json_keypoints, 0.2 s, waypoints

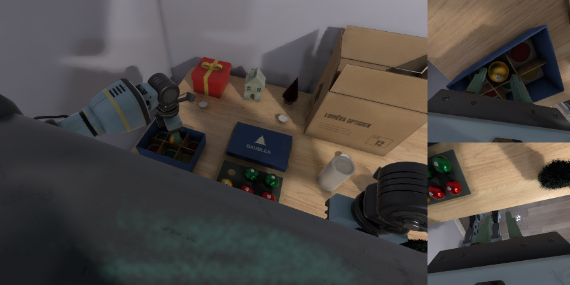R 275 -187 949, 0 -1 -100, 0 -100 1, 30. L 465 320 831, 0 0 -100, -70 -71 0, 52. Base. Head 21 54. Camera 83 26 1430, 54 20 -81, 35 -94 0
{"right": {"points": [275.1, -185.8, 1068.8, 274.7, -161.5, 948.7, 274.7, -211.5, 949.0]}, "left": {"points": [465.1, 320.3, 950.6, 439.8, 294.2, 830.6, 490.8, 345.7, 830.5]}, "base": [0.0, 0.0, 0.000], "head": [0.361, 0.951]}

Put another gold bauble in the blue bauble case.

{"right": {"points": [275.1, -185.8, 1068.7, 274.7, -161.5, 948.6, 274.8, -211.5, 948.9]}, "left": {"points": [464.9, 320.4, 968.6, 439.8, 294.2, 848.6, 490.7, 345.7, 848.6]}, "base": [-0.1, -0.1, 0.000], "head": [0.361, 0.952]}
